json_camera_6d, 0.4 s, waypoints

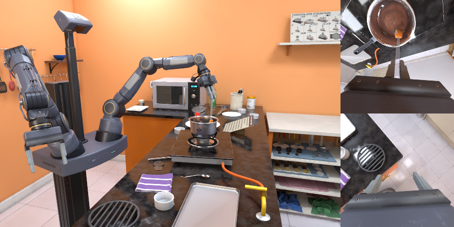R -404 172 835, 27 96 -12, -80 15 -59, 88. L 236 -91 1396, 31 95 -11, 75 -17 64, 12. Base. Camera 1430, -1 -97 -24
{"right": {"position": [-0.404, 0.172, 0.835], "rotation": [0.543, -0.249, -0.802, -0.796, 0.151, -0.586], "gripper": 0.088}, "left": {"position": [0.236, -0.091, 1.396], "rotation": [-0.584, 0.277, 0.763, 0.752, -0.169, 0.637], "gripper": 0.012}, "base": [0.000, 0.000, 0.000]}

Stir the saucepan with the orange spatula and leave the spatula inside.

{"right": {"position": [-0.404, 0.172, 0.835], "rotation": [0.543, -0.249, -0.802, -0.796, 0.151, -0.586], "gripper": 0.088}, "left": {"position": [0.178, -0.101, 1.439], "rotation": [-0.585, 0.276, 0.763, 0.751, -0.171, 0.638], "gripper": 0.000}, "base": [0.000, 0.000, 0.000]}
